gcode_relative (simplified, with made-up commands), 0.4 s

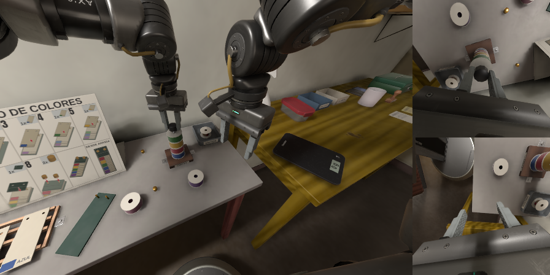R 371 -122 200, 0 0 -100, 83 56 0, 67. L 531 49 161, 0 0 -100, 23 97 0, 30. Base. Camera 133 -12 446, 74 -11 -66, -14 -99 0

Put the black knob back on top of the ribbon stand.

T2 G91 G1 X0.0 Y0.1 Z-9.7 A0.0 B0.0 C0.0 S22.5
